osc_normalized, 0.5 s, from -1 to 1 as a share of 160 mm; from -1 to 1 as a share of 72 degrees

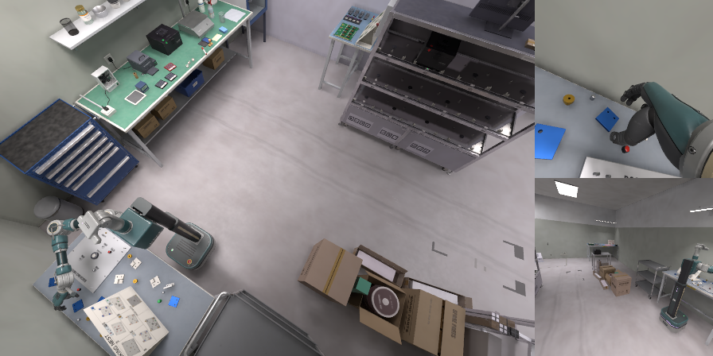R 622 -162 972, 19 8 -98, 97 -13 18, 66, tips 15 6 125, 24 87 125, 6 87 125, -10 40 66, -22 39 60. Base. Camera -127 846 2585, -36 -21 -91, -51 86 1

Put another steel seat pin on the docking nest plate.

[0.283, 0.179, -0.136, 0.107, 0.034, -0.439, -0.38, 0.000, 0.000, 0.000, 0.000, 0.000, 0.000, 0.000, 0.000, 0.000, 0.000, 0.000, 0.000, 0.000, 0.000, 0.000, 0.000, 0.000, 0.000]
